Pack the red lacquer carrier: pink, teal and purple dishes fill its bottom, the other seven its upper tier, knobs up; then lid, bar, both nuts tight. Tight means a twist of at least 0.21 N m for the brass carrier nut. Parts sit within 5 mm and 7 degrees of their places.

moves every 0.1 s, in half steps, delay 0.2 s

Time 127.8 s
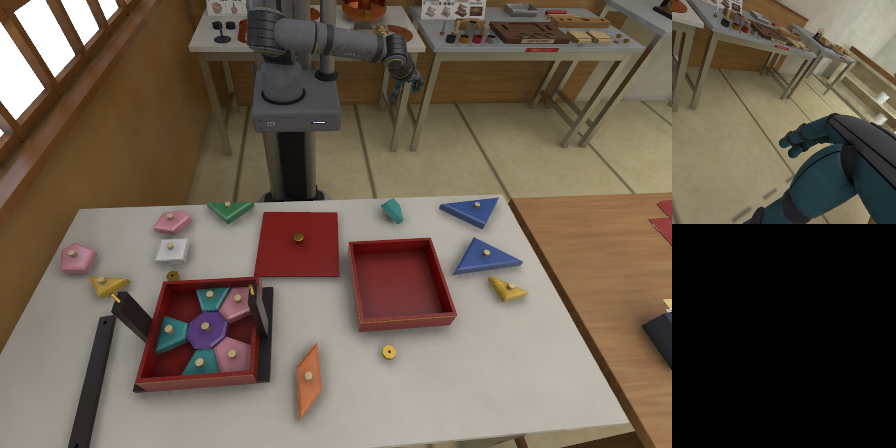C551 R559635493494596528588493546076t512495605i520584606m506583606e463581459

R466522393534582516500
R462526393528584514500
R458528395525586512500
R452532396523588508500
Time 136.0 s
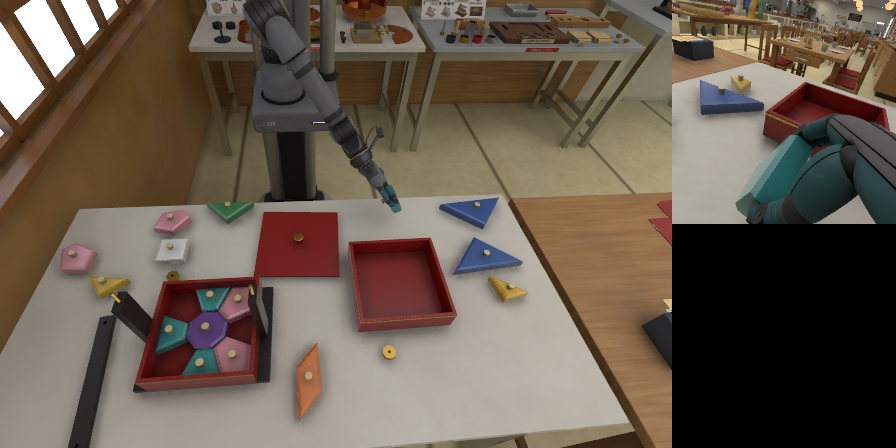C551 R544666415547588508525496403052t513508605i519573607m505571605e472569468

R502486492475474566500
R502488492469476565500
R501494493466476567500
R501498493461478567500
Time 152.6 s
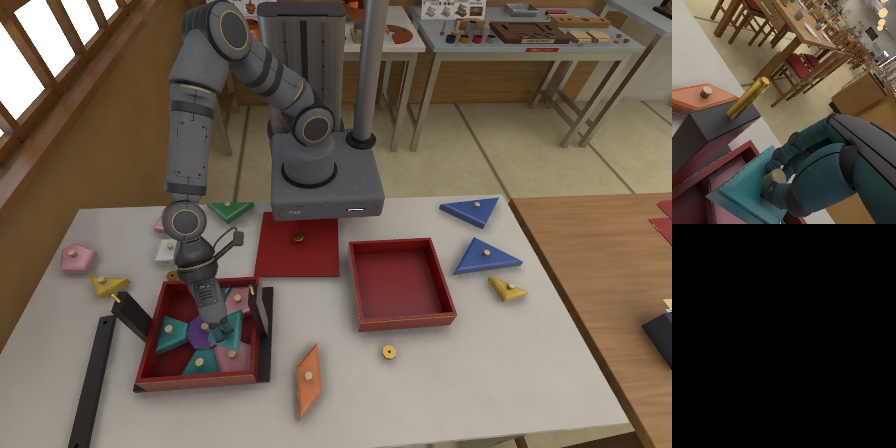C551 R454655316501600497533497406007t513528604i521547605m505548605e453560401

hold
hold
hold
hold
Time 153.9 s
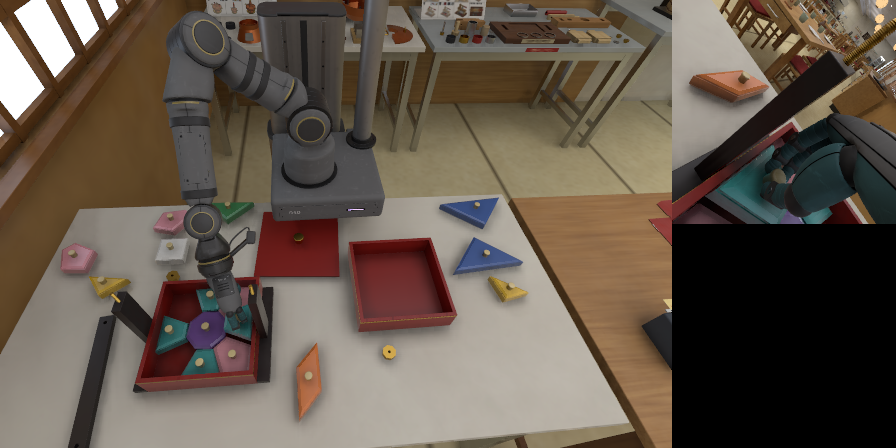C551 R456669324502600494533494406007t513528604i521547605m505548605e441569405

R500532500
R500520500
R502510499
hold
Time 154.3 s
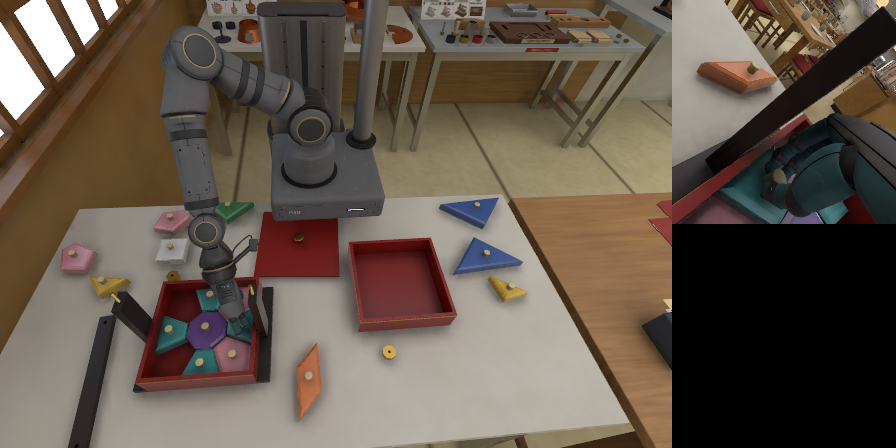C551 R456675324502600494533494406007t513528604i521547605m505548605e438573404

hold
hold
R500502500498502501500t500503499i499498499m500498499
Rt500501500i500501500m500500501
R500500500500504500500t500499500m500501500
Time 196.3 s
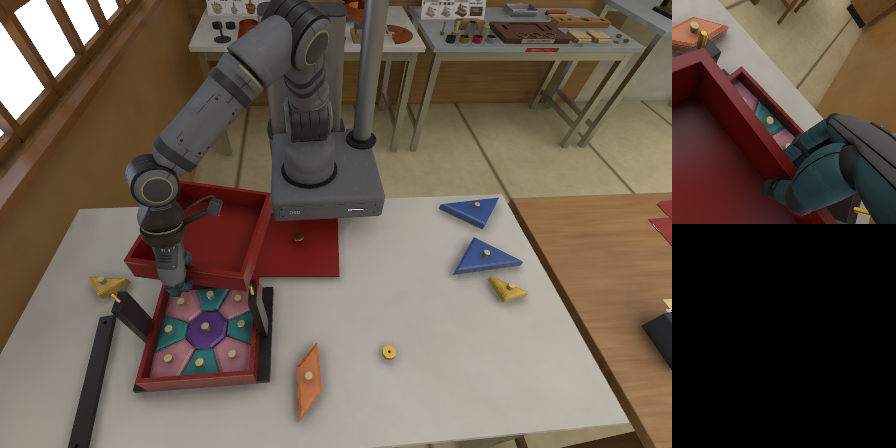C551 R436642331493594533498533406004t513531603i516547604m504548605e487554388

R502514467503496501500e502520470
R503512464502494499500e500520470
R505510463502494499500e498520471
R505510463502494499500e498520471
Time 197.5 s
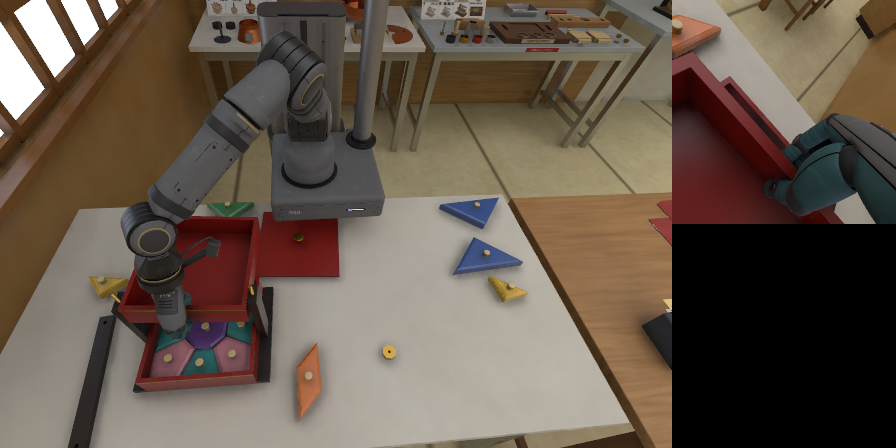C551 R438650315491594533506534406004t512531603i516547604m504548605e486564376

R499498498503500501500
R500498500
hold
Rt506529484
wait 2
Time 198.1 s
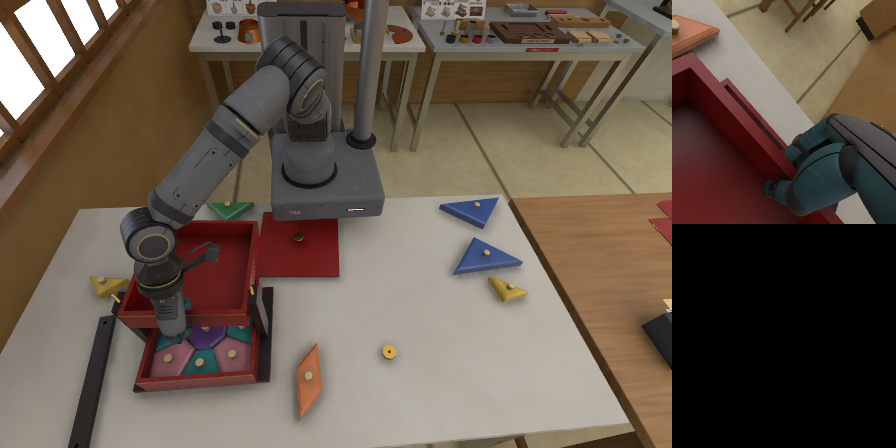C551 R438651314491594533506533406004t512531603i516547604m504548605e485564375

R501498502
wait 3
R503502489
R504508475
R504516461
R505520454504498498500
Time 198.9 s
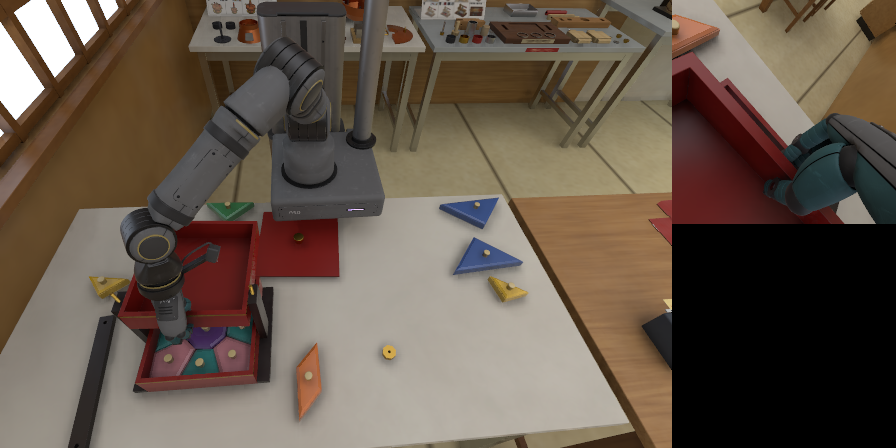C551 R438652313491594533506534406004t512531603i516547604m504548605e485565374

R505522451
R505524451504496495500
R504526452
R505528454504496495500
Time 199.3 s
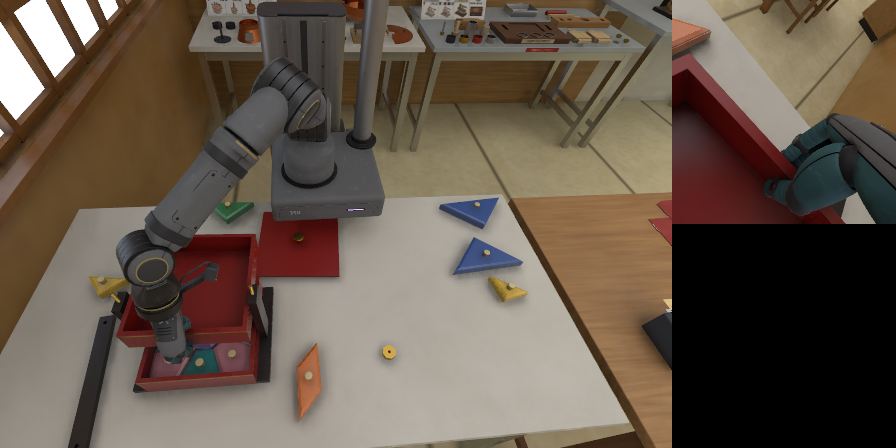C551 R439656305492594534508534406004t512531603i516547604m504548605e483571369

R503530460
R504528466
R503526476
R503520485
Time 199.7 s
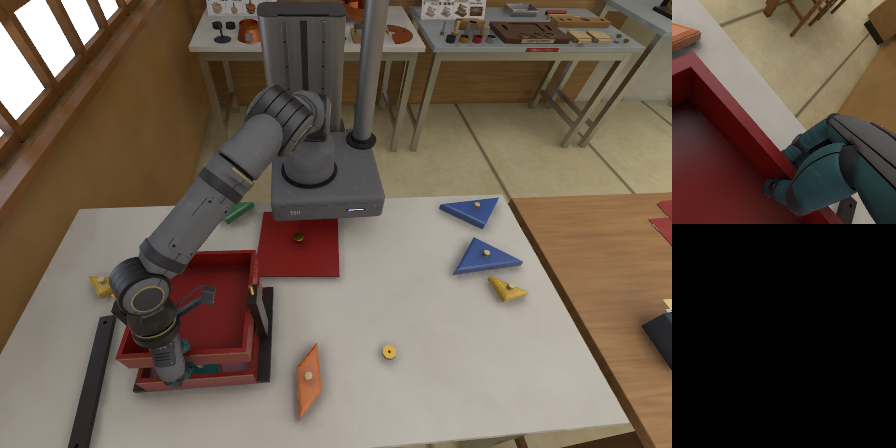C551 R439661298493594534510535407004t513531603i516547604m504548605e481579364

R501512493
hold
hold
hold
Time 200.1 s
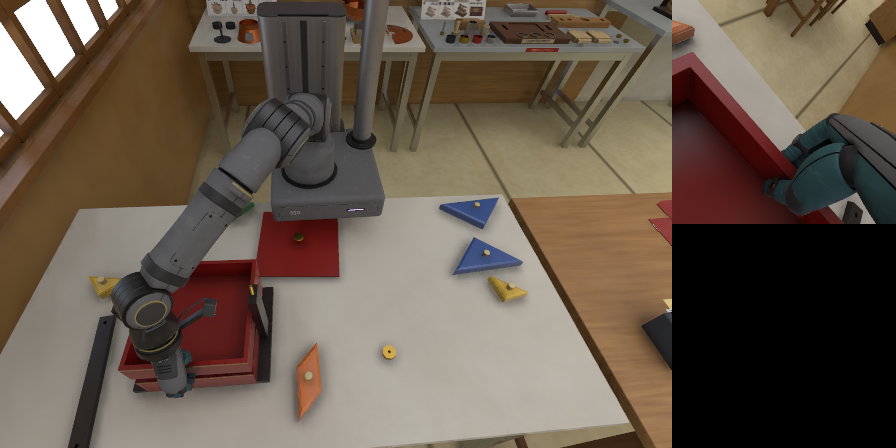C551 R440664296493594534510535407004t513531603i516547604m504548605e480582363

hold
R500500500502500499500
R500502500501498497500
R500506500
R500510500
R501512502
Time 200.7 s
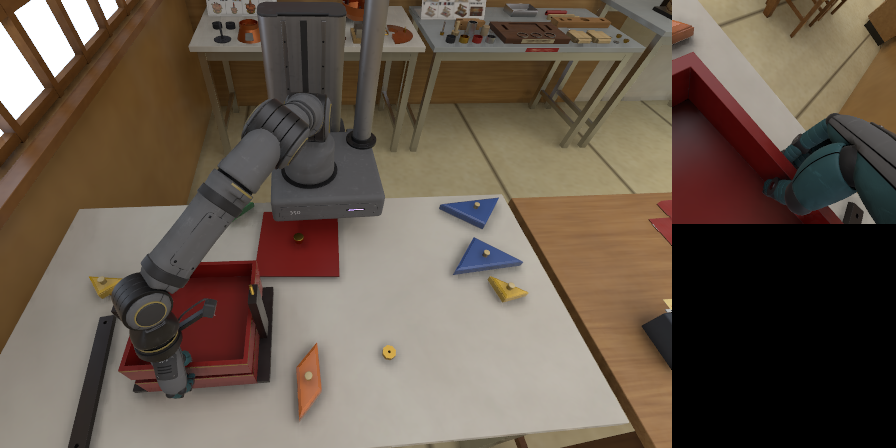C551 R440664296494594533511534407004t513531603i516547604m504548605e479582363

R499512503
R499512503
R498510501
R500506500
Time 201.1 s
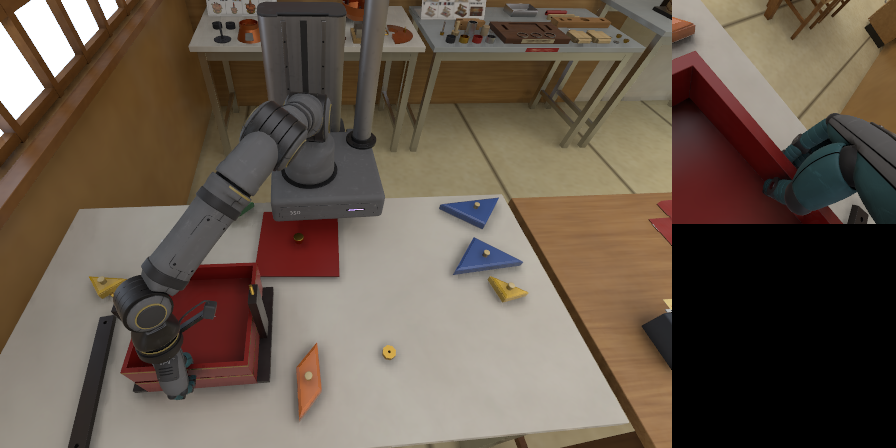C551 R440666296494594533511534407004t513531603i516547604m505548605e479583363

R500502500502500499500
hold
hold
hold
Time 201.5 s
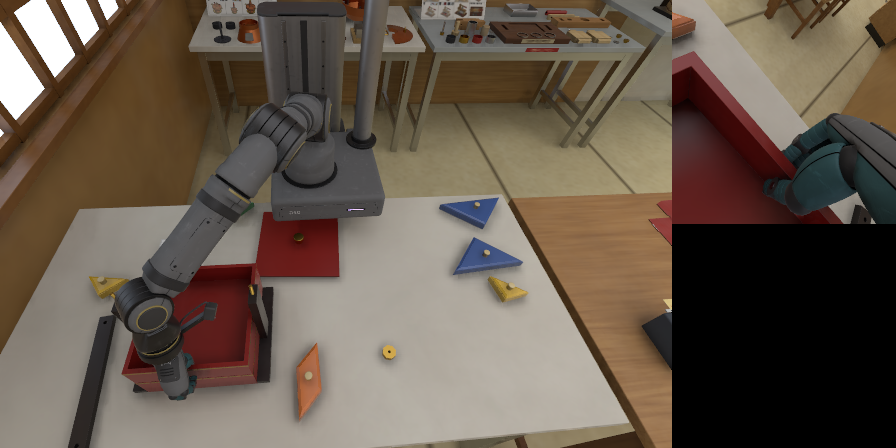C551 R439668296494594533512534407004t513531603i516547604m505548605e478584362

R501504502500500500500t505527487i500485494m500491496
Rt503514495i501498500m499497498
Rt501493503i502515504m499511503
Rt499468502i503535502m500530503
Rt499464501i503536500m501534502
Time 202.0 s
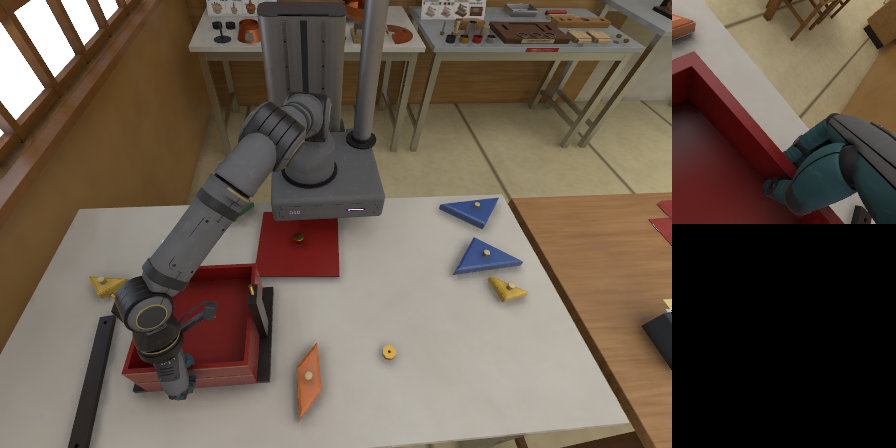C551 R439668296494595532512533406005t513531604i516548605m504548605e478583363

Rt500468497i502521498m502525499
R500498500t501482497i502512497m501514498
Rm501509498
hold
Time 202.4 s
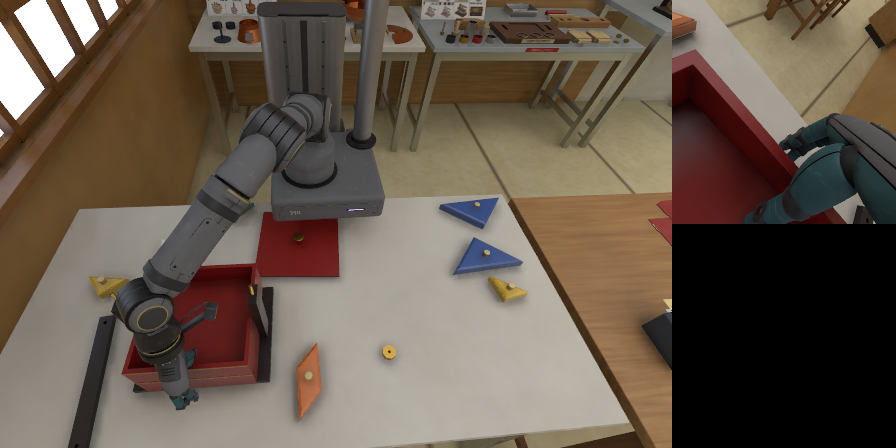C551 R440668296494594533512533406075t513495605i519583606m505582607e478584362

R500498500t500507501i500495500m500496499
R500496500t500512501i500488501m500489500
R500480500t500514501i500489500m500489500
R500456500t499511500m500488500e510484506
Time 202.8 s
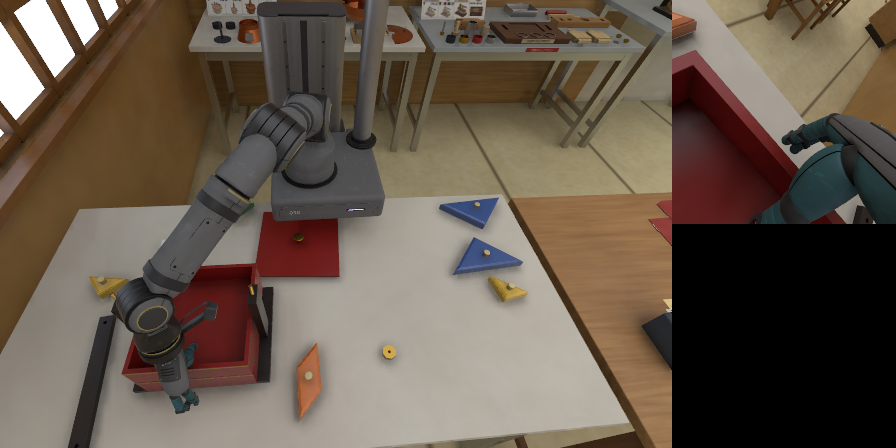C551 R440668296494594533512533406078t513494604i520584606m505585605e478584362

R503434501t499511500i500494499m500488500
R510420501t500512500i500489500m500488500
R535424506t500504500i500488500m500495500
R576436510500502500500t500503500i500495500m500494500
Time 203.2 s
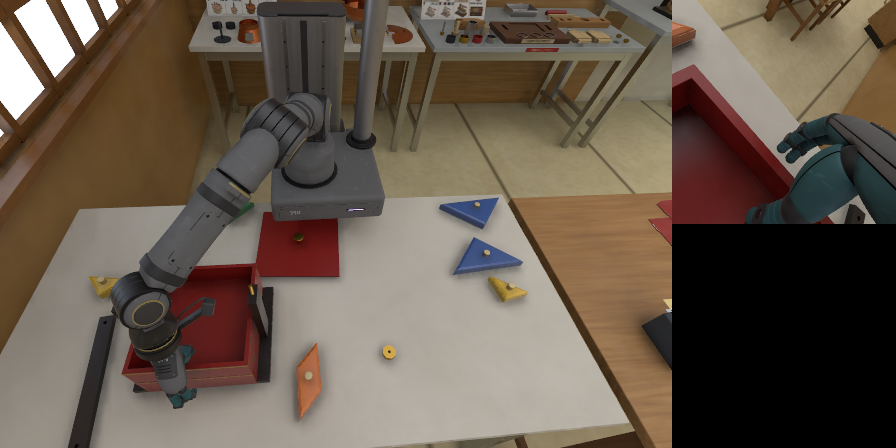C551 R440661296494594533512533406050t512509605i520573605m505570606e480580364

R618454520t500503500i500496500
R648468528497502499500t501509498i500496499m500495498
R663480536495502498500t500501500i500498500m500499500e589436563
R669488542495502498500t499500500
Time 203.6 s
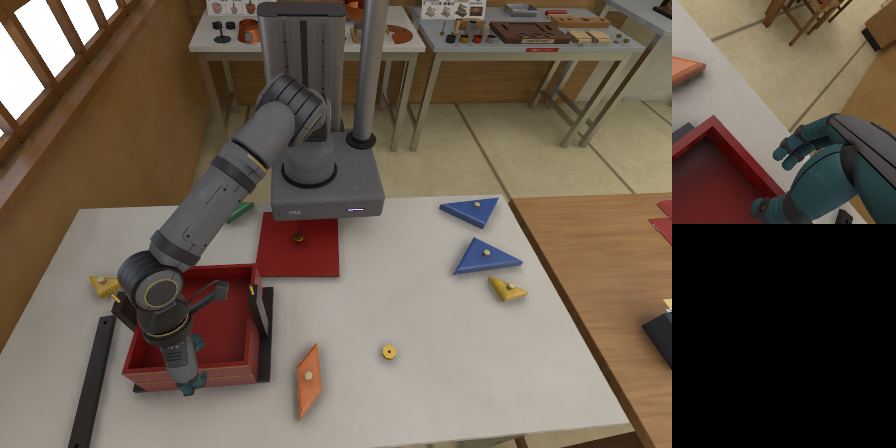C551 R450652297494594533511533406038t513514605i520564606m505563606e487573368

R669494546495502498500t500498500
R670496548492502498500
R669498551492502498500
R669498551490502499500
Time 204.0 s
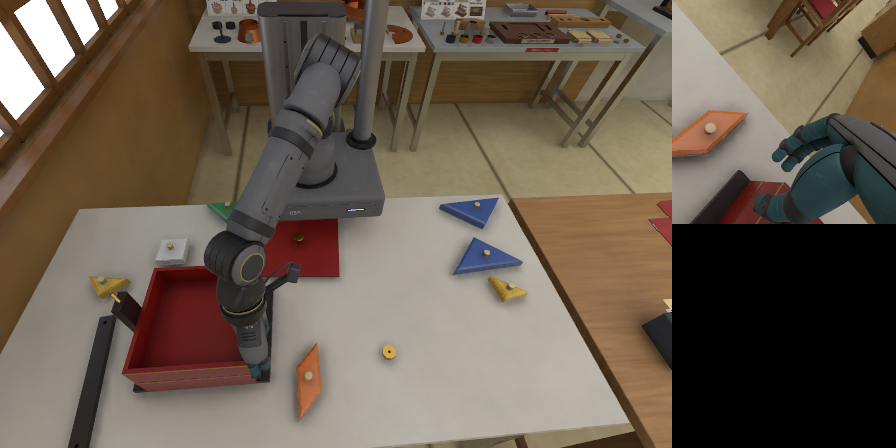C551 R477649303495595529510530405033t513516604i520562605m505562606e501562379

R668498549490502499500e560480572
R668500549489502497500e563490568
R669502551489502497500
R669506553487500498500
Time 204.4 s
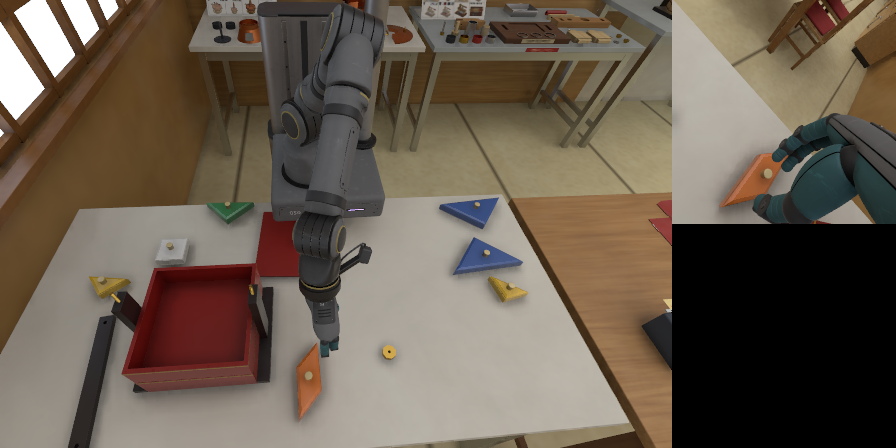C551 R505649311496597524509524403033t513516604i520562606m505562606e510557392

R667510554487496498500
R666516557486494496500
R665524560486488496500
R662532562486484496500
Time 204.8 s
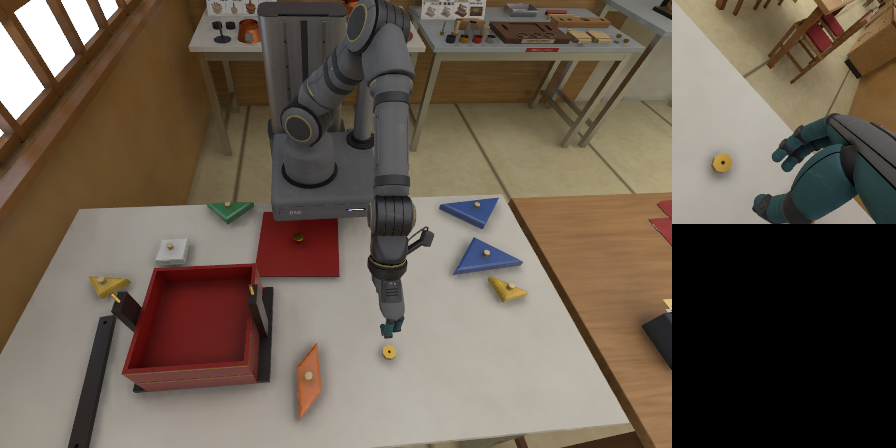C551 R537650321497599516509516402033t513516604i520562606m505562606e524558405

R659540565487480498500
R657544566489478497500
R656546567489476497500
R655548566490476494500
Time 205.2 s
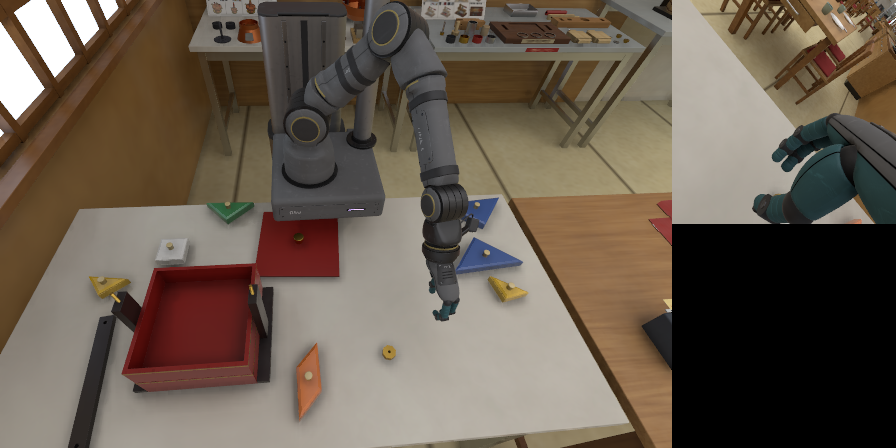C551 R564656331497600508518509402033t513516604i520562606m505562606e535565414

R653550567491476496500e556574544
R653548567493476495500e553580539
R647546563495476496500e549582530
R634544557496478497500
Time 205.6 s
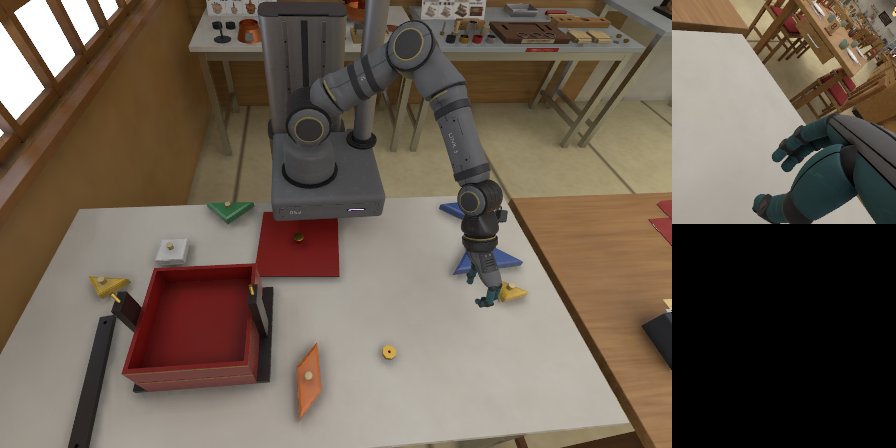C551 R586662340498600503529503404033t513516604i520562606m505562606e542573419

R608536548498480496500
R581528535499486498500
R551516522501490497500
R525508509
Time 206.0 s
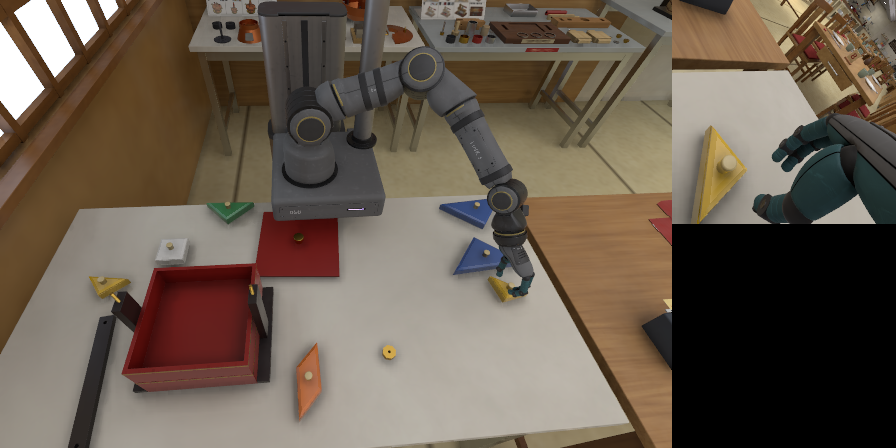C551 R611671350499600500542501409033t513516604i520562606m505562606e550588424

hold
R502500499
hold
hold
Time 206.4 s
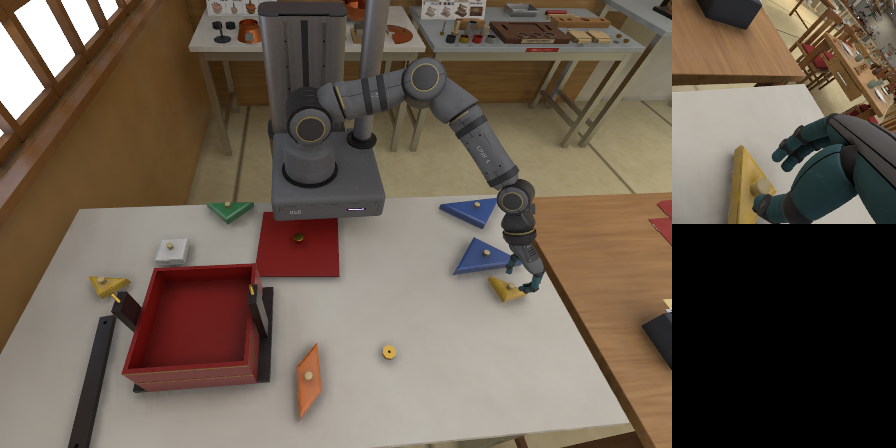C551 R616672353500600500545500411033t513516604i520562606m505562606e551590423

R495518498t500502501i500497500m500497500
R494534497t500504501i500494500m500494500
R494540497t500505500
R496534497t500506500i500494500m500494500
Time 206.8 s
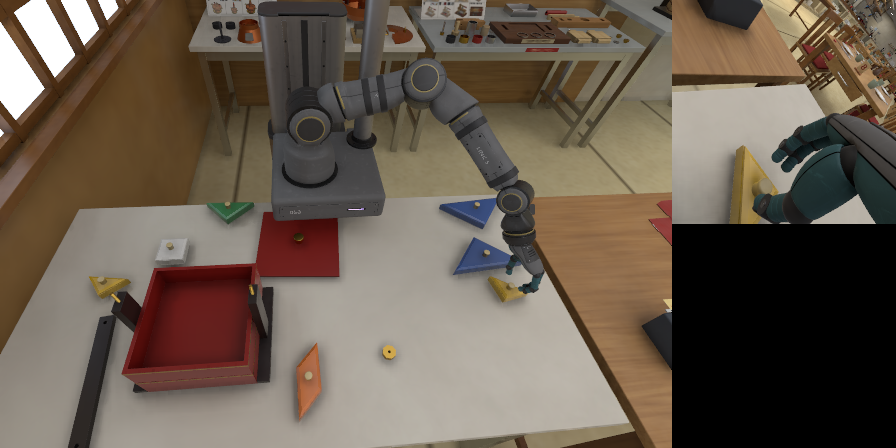C551 R616675352500600500545500411029t513518605i520559606m505560606e551591423

Rt500506500i500494500m500494500
Ri500494500m500494500
R497502499t500505500i500494500m500494500
Rt499505500i500494500m500494500
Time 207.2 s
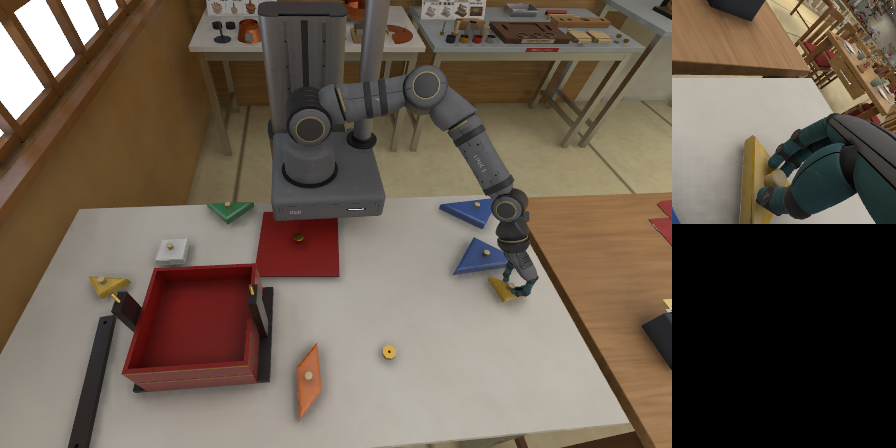C551 R615679352500600500545500411017t513524605i520553606m505553606e552594422

Rt499506500i500494500m500494500
Rt500501499i500493499m500499499
Rt500505498i500498499m500497498
Rt501509497i499498498m500495497
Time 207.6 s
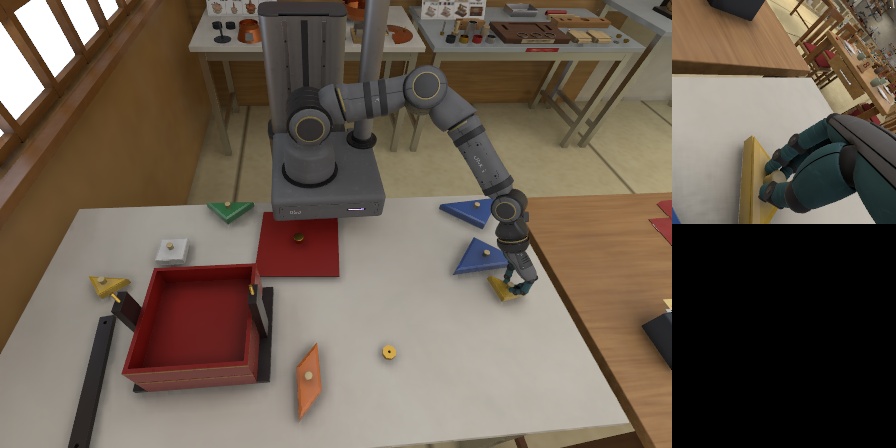C551 R615679352500600500545500411008t513527605i520546606m506549607e552594422

Ri499500499
Rt500508498
Rt500507498i499498499
hold
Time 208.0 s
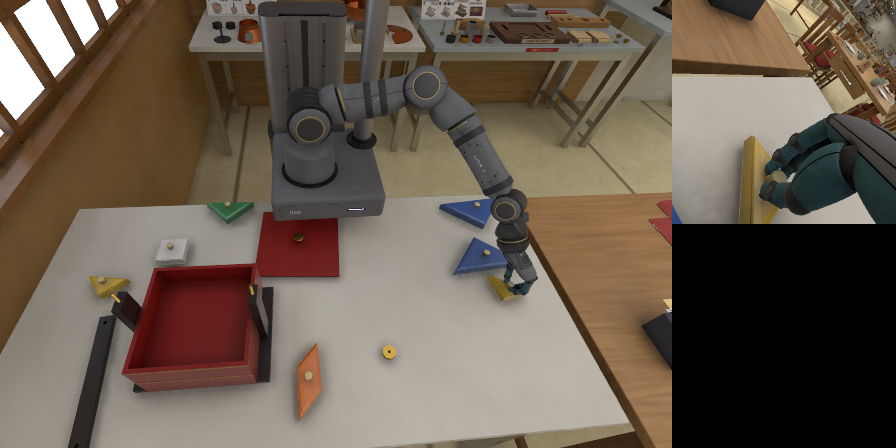C551 R615679352500600500545500411007t513528605i520546605m506549606e552594422

hold
hold
R498498496
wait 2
R496498497
hold
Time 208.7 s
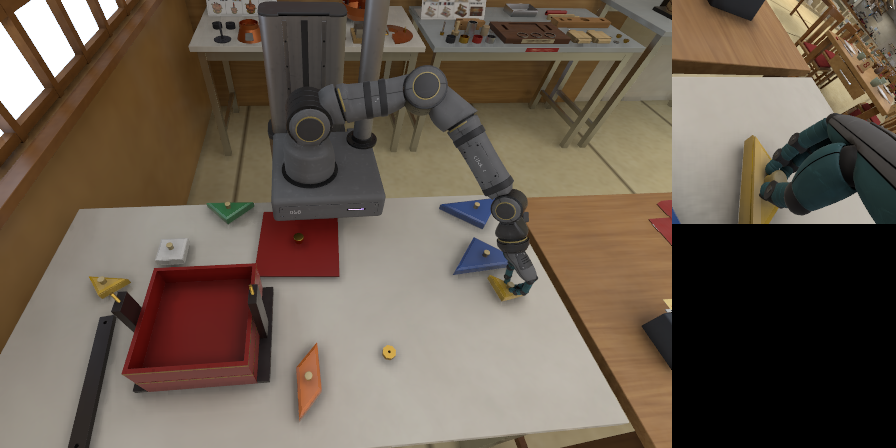C551 R615679352500600500545500411007t513528605i520546605m506549606e552594422

hold
hold
R499494498
R499488498
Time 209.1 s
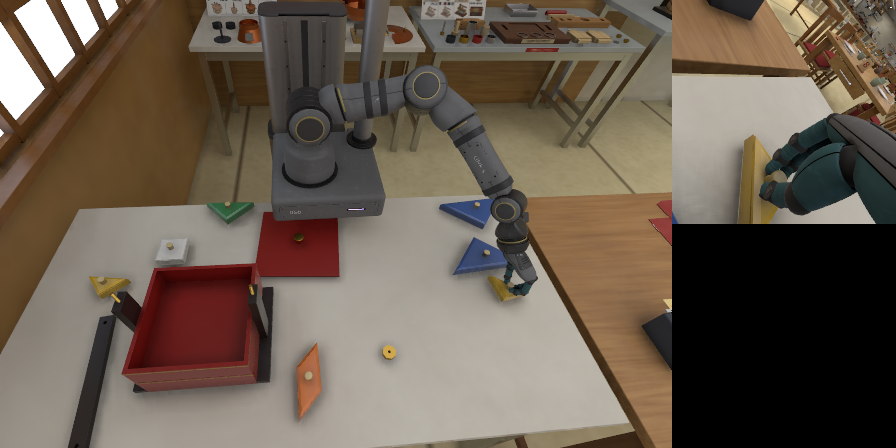C551 R615679352500600500545500411007t513528604i520546605m506549606e552593422

R499468498
R495450498500502500500
R473442492500510500500i500499500m499495498
R445446482500522500500
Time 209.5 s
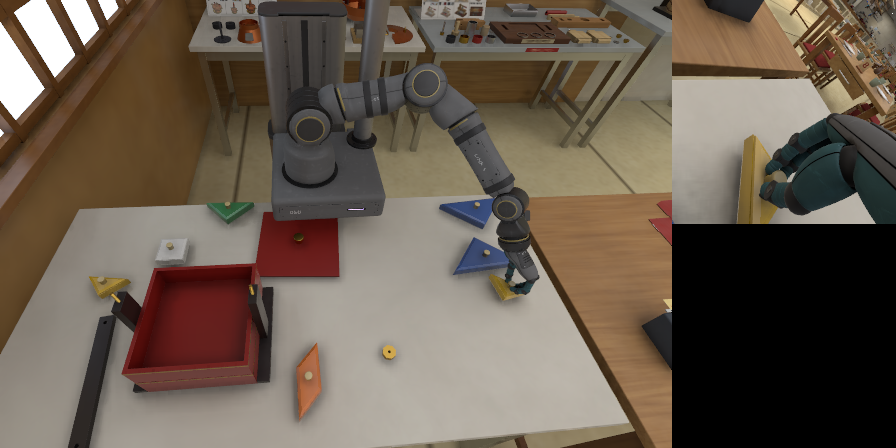C551 R615675352500600500545500411007t513528604i520546605m506549606e551591422

R407454469500538500500
R376458456498552501500t500508498i500497499
R352464451498560501500m500494498
R342466450498566501500t500509497e488484532
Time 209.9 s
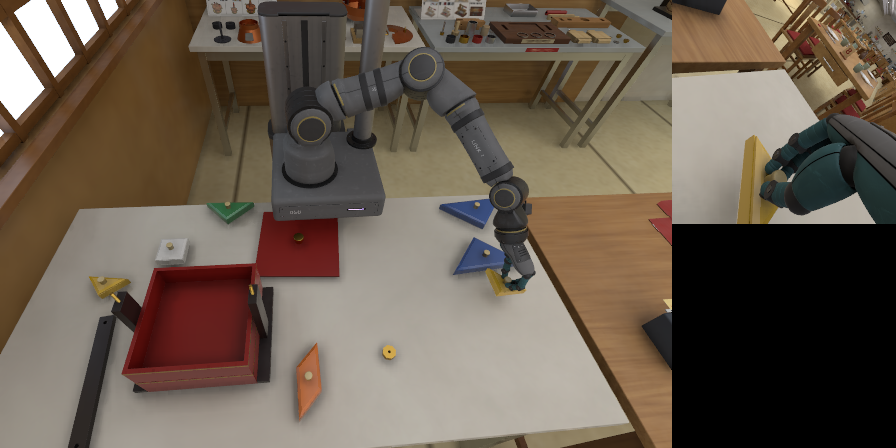C551 R603667348500600500529500404007t513528604i520546605m505549606e549585427

R339466447500566500500e492490523
R339466447500568500500m499493497e495496512
R340466446498566501500t500508498
R339468447499566503500
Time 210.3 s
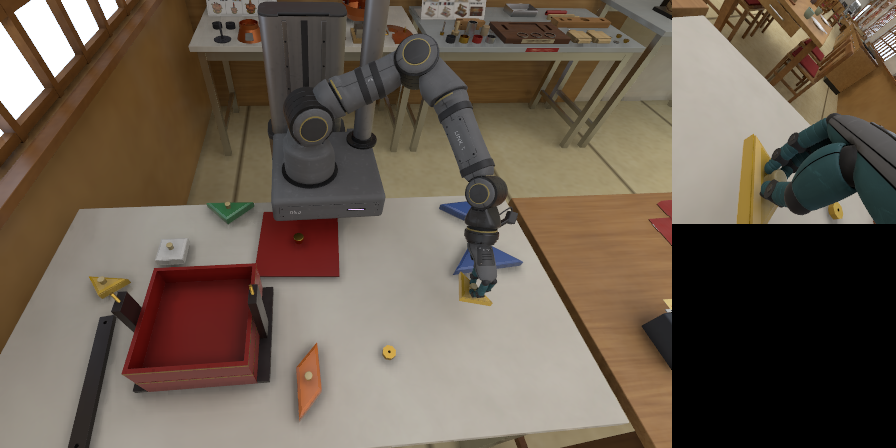C551 R577662339501600500492500400006t513529604i521546605m506549606e547581430

R338468445499566503500
R338468445499568503500
R339468447499568503500
R337468448499566503500
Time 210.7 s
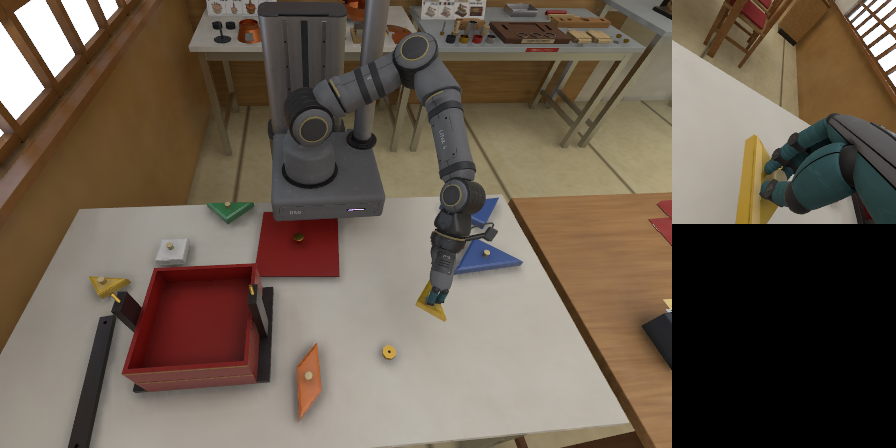C551 R551657331500600499456499410006t513529604i521546605m505549606e547581427

R339468447498566501500e507514434
R339468447498564501500e505516422
R339470447498564501500
R340470449499564503500
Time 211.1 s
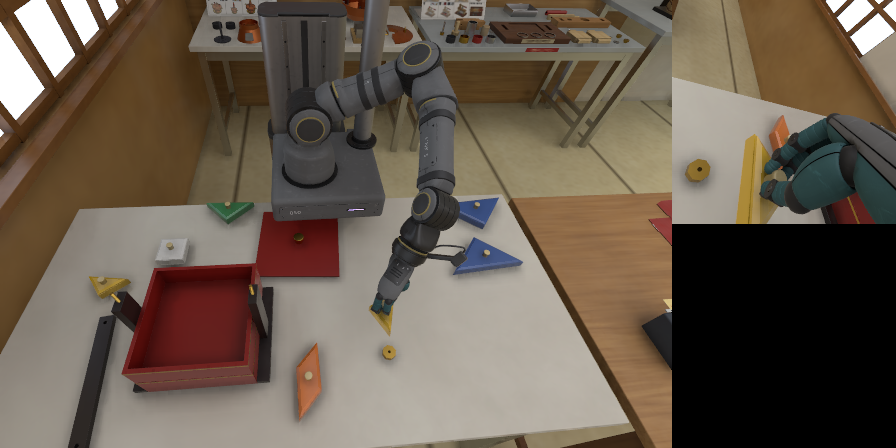C551 R525651322499600499426499433006t513529604i521546605m505549606e548582417

R339470447499564503500
R340470449499564503500
R339470452501564502500
R335472458500564500500
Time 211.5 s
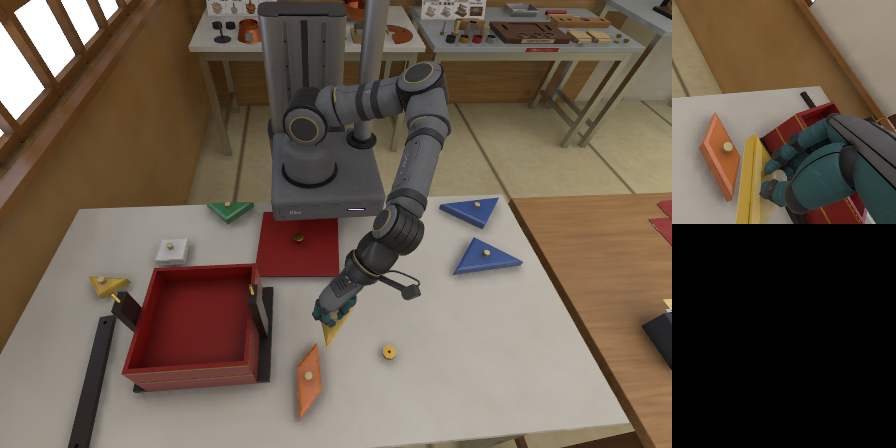C551 R499647314498600499407498464006t513529604i521546605m505549606e545585400

R332476469498566501500e433528382
R330480481498566501500e423532389
R333490503499568503500e416528400
R338498521501568502500e411526412
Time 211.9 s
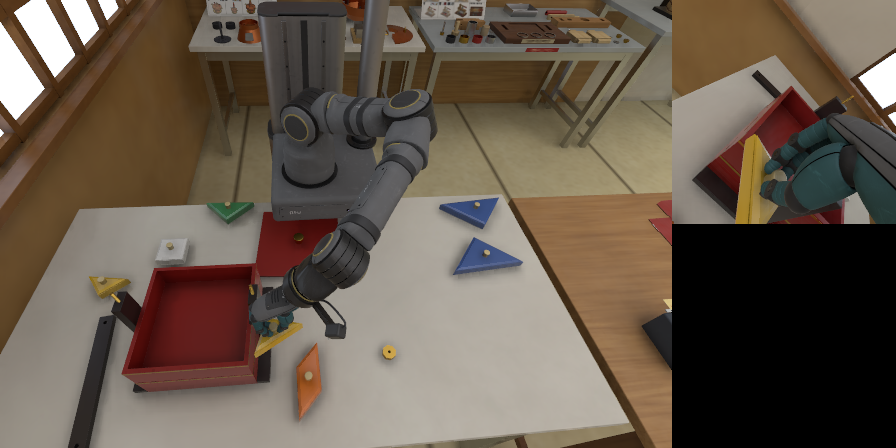C551 R475643308498600500400498496006t513529604i521546605m505549606e538587384

R354508532500564500500t499508497e415524428
R373518535498556501500
R404520528498544501500
R432520521500530500500
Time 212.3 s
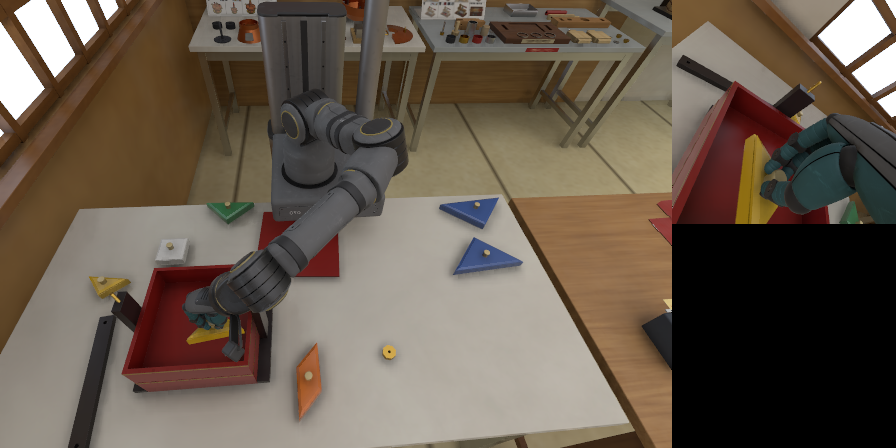C551 R447643312497600501407497537006t513529604i521546605m505549606e520593367

R461512512500518500500
hold
hold
hold
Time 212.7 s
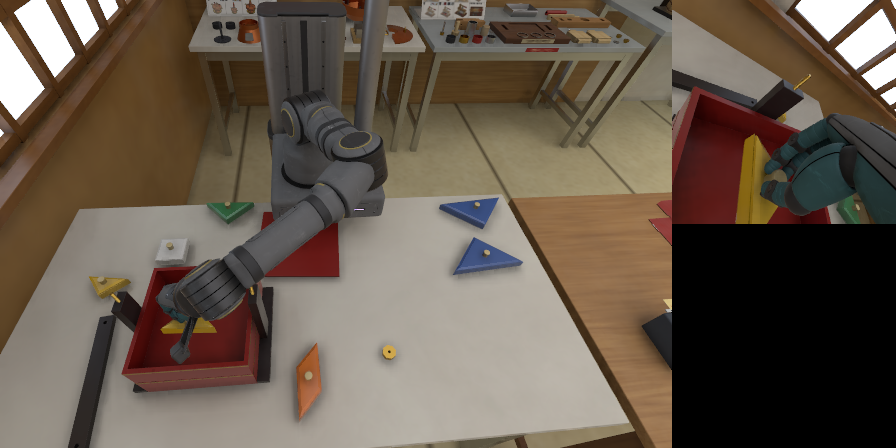C551 R438646314498600502413497550006t513529604i521546605m505549606e514595363

hold
R498504496506494499500
R496508493510490497500
R496516493510492497500
R497522495
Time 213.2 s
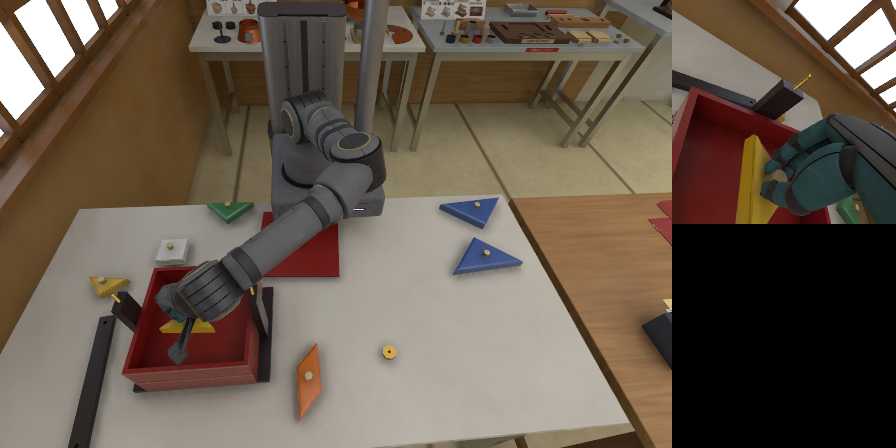C551 R438647314498600504412496548006t513529604i521546605m505549606e513596362

R499530498
R500534500
R498536501
R498536501
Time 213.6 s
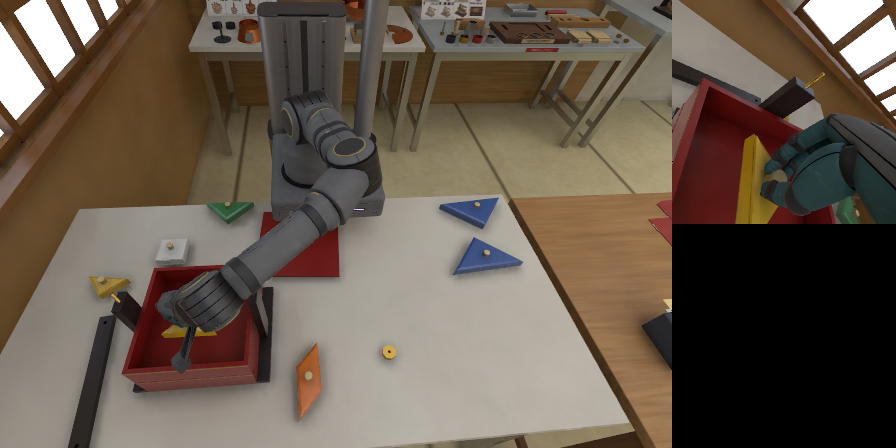C551 R438651313499600506411496546006t513529604i521546605m505549606e512598361

R498538501
R500540500
R500538500t498507498i499497499m500493496
R500532500
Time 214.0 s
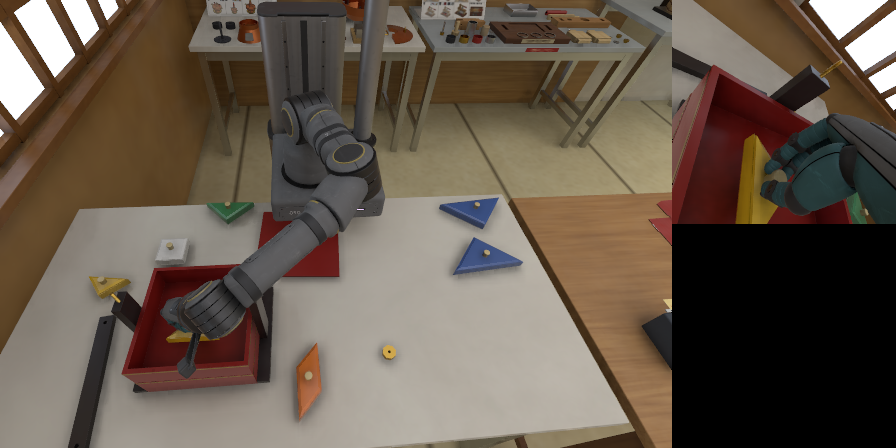C551 R438657314499600506411496546006t513529604i521546605m505549606e512600361

R500520500
hold
hold
hold
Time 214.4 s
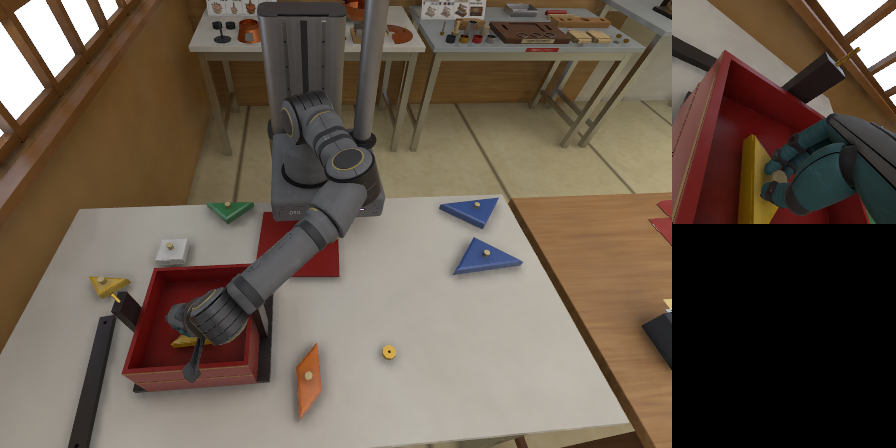C551 R438662314499600506411496546006t512528604i520545605m505548606e512602360

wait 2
Rt500504499i500499500m500497499
R499500498502502499500t500499500i500499500m500499500
Ri500501500m500501500
R498494501500504500500t500498500i500502500m500501500
R497478504t500498500i500503500m500502500
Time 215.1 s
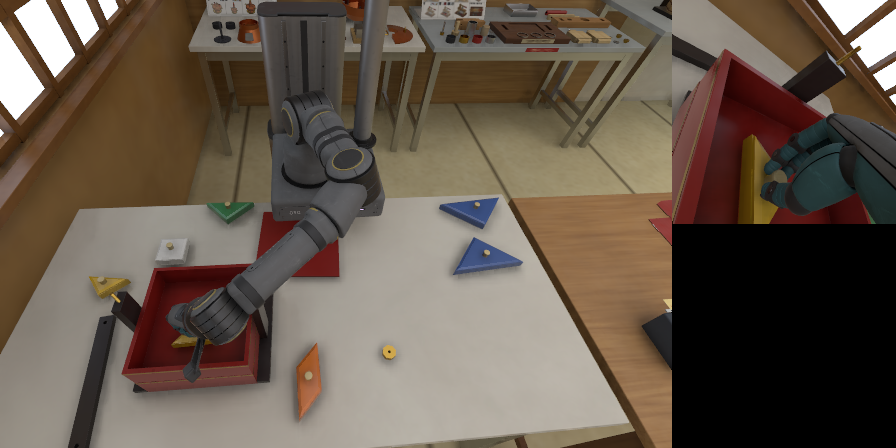C551 R438662314499600506411496546007t512528604i521546605m505549606e512602360

R492458511t500497500i500503500m500503500
R475450541500502500500t500491500i500511500m500510499e512474509
R455454575t500489500i500514500m500512499e519468514
R435464611497504499500t500493500m500509499e521462518
